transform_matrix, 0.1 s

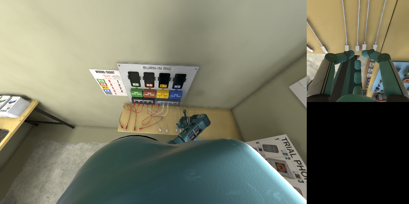R 201 -362 57, -4 3 -100, -88 -48 2, 22, tips 0 -19 153, 17 10 152, -17 10 152. Base. Head -30 57. Camera 91 -36 855, 47 -27 -84, -49 -87 0
matrix: 0.478 -0.877 -0.043 0.201 -0.877 -0.480 0.033 -0.362 -0.050 0.022 -0.999 0.057; gripper: 0.022; thumb: 0.000 -0.019 0.153; index: 0.017 0.010 0.152; middle: -0.017 0.010 0.152
base: 0.000 0.000 0.000
head: -0.516 1.001

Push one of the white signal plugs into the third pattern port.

matrix: 0.480 -0.876 -0.043 0.201 -0.876 -0.481 0.027 -0.362 -0.044 0.024 -0.999 0.058; gripper: 0.023; middle: -0.016 0.010 0.153
